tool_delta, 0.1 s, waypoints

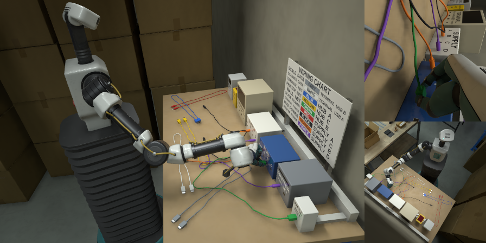R 268 772 833, 71 70 10, -12 -3 99, 3, tips 16 34 124, 16 59 126, 7 45 63, -10 43 55, -22 42 50. Base. Camera 1658, -6 53 84, 99 10 0

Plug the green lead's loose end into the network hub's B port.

R492499506501499500497t503533484i506466481m500500500r500500501l500499500 B500500500
